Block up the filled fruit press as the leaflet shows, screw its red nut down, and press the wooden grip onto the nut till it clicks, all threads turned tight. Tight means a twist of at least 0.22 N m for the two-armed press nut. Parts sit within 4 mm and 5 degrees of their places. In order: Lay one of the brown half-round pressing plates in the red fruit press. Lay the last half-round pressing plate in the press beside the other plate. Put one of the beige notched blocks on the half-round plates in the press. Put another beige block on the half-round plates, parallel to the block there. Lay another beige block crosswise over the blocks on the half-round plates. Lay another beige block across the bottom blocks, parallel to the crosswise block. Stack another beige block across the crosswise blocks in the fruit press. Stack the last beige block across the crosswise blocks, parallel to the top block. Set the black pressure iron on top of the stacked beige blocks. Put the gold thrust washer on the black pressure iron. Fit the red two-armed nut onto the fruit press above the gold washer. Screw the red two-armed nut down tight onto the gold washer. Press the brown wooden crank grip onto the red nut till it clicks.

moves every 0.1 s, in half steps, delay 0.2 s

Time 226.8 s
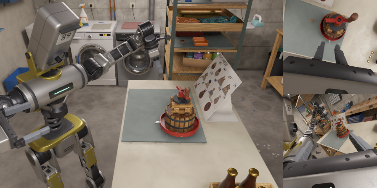C532 R422607389569507572568525431110e356668366 L523625504534594501503500400030e490611563

hold
hold
hold
hold
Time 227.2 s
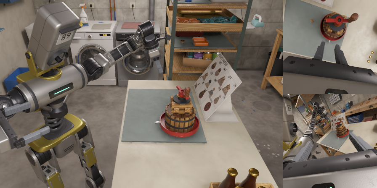C532 R422607389569507572568525431110e356668366 L523625504534594501503500400030e490611563

hold
hold
hold
hold
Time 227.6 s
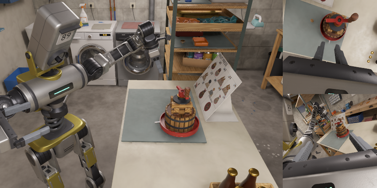C532 R422607389569507572568525431110e356668366 L524625504534594501503500400030e490611563

hold
hold
hold
hold
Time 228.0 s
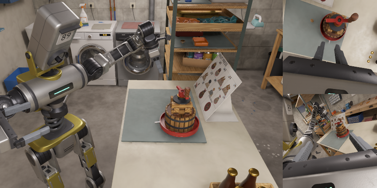C532 R422607389569507572568525431110e356668366 L524625504534594501503500400030e490611563

done
